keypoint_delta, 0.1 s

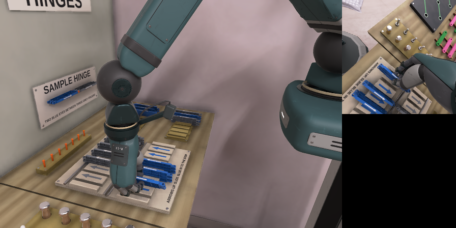R -60 349 410, 16 80 58, -21 60 -77, 4, tips 15 37 125, 24 56 125, 6 56 125. Base. Camera 414, 2 41 91, 100 -4 0

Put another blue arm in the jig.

R499502499499503497501498504t500505499i499498499m500497499 B500500500
